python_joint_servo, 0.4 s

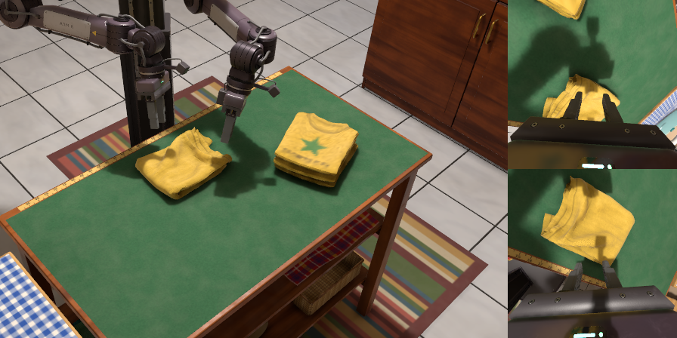R joints 13 16 -68 102 1 -80 -3, 366 49 107, 35 7 -93, 89 -33 31, 37. L joints -8 -10 29 105 -65 -72 -70, 431 225 110, 33 -23 -92, 90 -22 38, 38. Torso joints 895. Base. Camera 1610 131 1121, -72 10 -69, 9 99 6
right.servo_j([0.223, 0.281, -1.179, 1.772, 0.012, -1.401, -0.058])
right.gripper.move(0.037)
left.servo_j([-0.139, -0.182, 0.499, 1.828, -1.143, -1.255, -1.219])
left.gripper.move(0.038)
torso.move(0.895)
base.move(0.000, 0.000, 0.000)

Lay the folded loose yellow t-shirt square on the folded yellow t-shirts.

right.servo_j([0.097, 0.209, -0.855, 1.744, -0.278, -1.359, -0.336])
right.gripper.move(0.041)
left.servo_j([-0.152, -0.179, 0.408, 1.844, -0.938, -1.342, -1.093])
left.gripper.move(0.042)
